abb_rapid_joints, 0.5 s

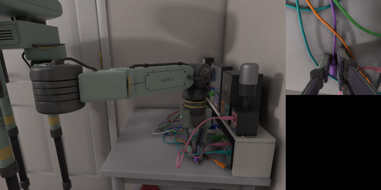R joints 59 92 -92 100 89 -89 123, 740 -91 19, 1 -5 -100, 99 13 0, 12. Torso joints 609. Base. Camera 659 -620 350, -14 96 -26, 99 13 -4
MoveAbsJ [58.6,92.0,-92.2,99.7,89.1,-89.1,123.5], vmax, fine, tool0;
g_MoveTo 12.3;
Set_torso [608.7];
Set_base [0.0,0.0,0.0];

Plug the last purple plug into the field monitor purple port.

MoveAbsJ [59.0,92.0,-92.1,99.4,89.1,-89.1,122.8], vmax, fine, tool0;
g_MoveTo 16.4;
Set_base [0.1,0.0,0.0];
